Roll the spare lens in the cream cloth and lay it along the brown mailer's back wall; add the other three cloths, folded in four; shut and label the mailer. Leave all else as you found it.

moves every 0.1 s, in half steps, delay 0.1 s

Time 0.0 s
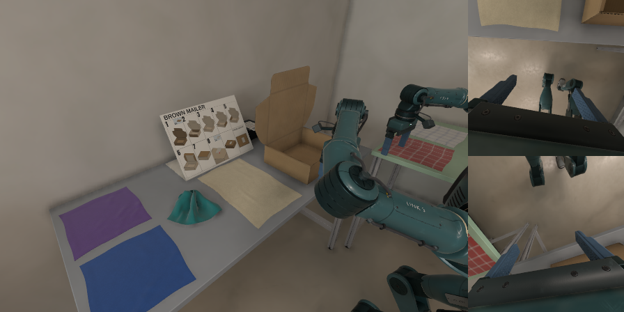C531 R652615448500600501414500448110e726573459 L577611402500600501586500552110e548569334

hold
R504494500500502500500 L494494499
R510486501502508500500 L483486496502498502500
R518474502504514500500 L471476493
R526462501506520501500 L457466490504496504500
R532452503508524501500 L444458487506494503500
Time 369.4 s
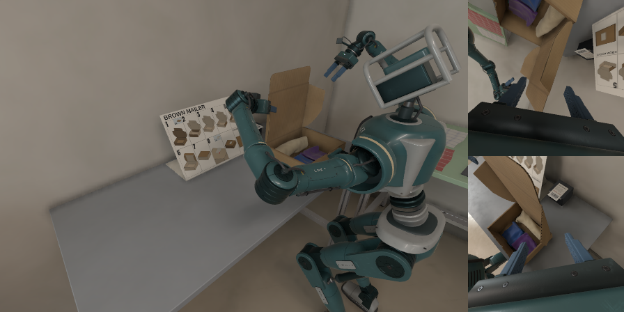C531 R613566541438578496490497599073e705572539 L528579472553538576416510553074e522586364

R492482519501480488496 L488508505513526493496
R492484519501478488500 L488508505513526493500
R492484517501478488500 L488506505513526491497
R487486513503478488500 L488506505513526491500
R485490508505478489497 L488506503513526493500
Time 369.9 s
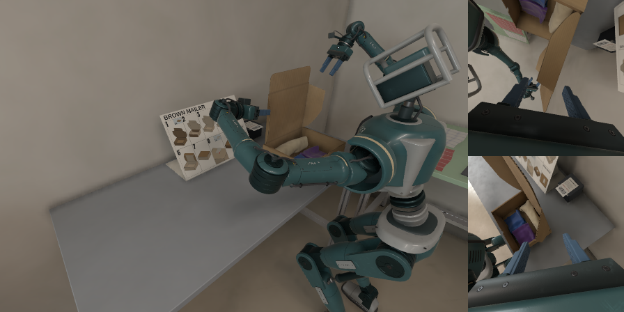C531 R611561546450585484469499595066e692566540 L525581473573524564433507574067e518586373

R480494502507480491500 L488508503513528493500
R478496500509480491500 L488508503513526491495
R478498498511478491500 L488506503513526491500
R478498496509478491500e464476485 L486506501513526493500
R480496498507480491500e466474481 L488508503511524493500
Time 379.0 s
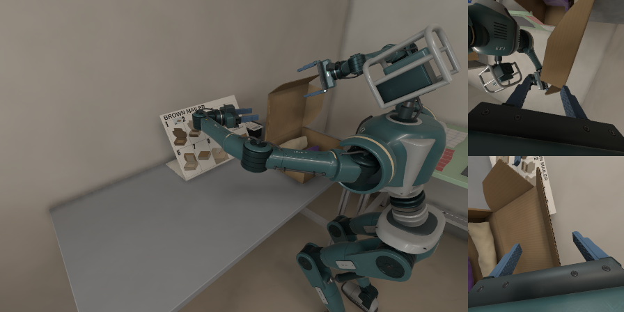C531 R572563506421545543470412537100e681539519 L519585474595502530470495595059e514590400

R525466489482500486500
R521470494485500489495
R520482500487496493500
R519494506490494499495
R525496512486490501500
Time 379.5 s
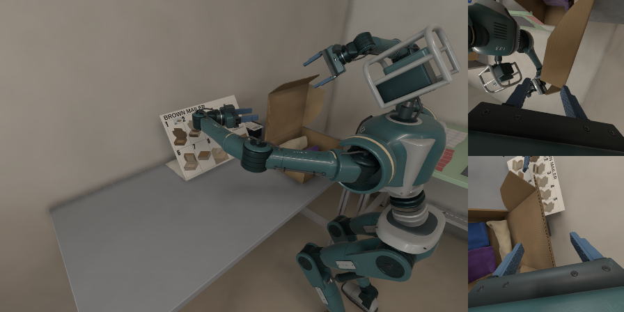C531 R579556504426559533460422549087e684540521 L519585474595502530470495595059e514589400

R534496515480484502495
R542494520476482502500
R546492521474480505495
R548490521472480505500
R548490521472480503495
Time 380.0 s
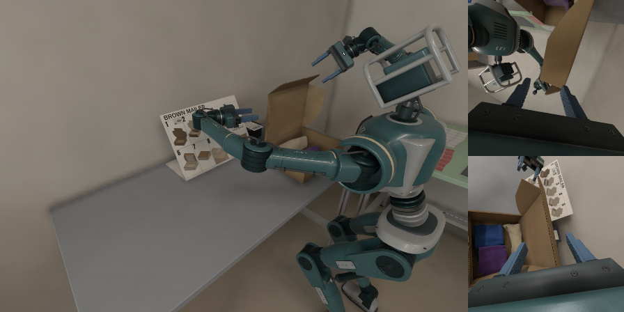C531 R589554509421561508454432557076e694551530 L519585474595502530470495595059e514589400

R546494521474478503500
R543500526472480503497e536550516
R539508532470480501500
R533512533472480501500
R530518535472482503500
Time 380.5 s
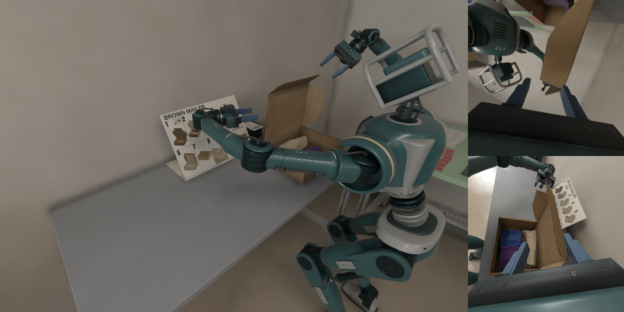C531 R601554517422557476443448563068e704566536 L519585474595502530470495595059e514590400

R530520537470484503497
R530520539470482501500
R528520539470482501500
R528520537470482503500
R530520539470482503496
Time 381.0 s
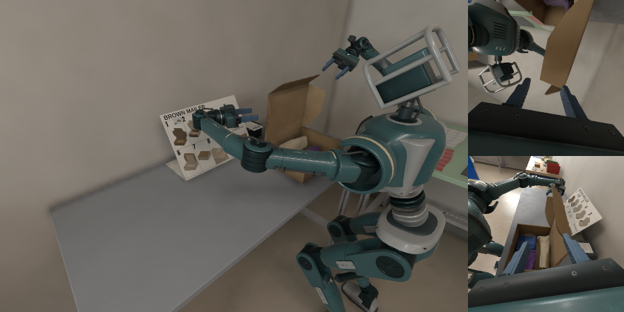C531 R609559527427545449433465565065e708578540 L519585474595502530470495595059e514590400

R530518539472482501500
R530520539472482501500e497518506
R524528540470482503500
R516538541470482503500
R502554540472482501500
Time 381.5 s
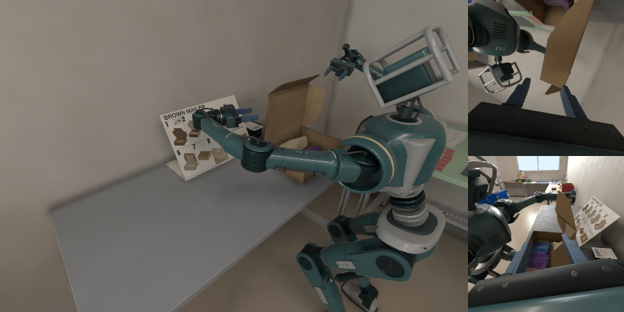C531 R617565539437526426422481560061e708586542 L519585474595502530470495595059e514589400

R492564539472482501500
R488564537474484503500
R487560533478486502500
R490546525484490502500
R493530515490494501500
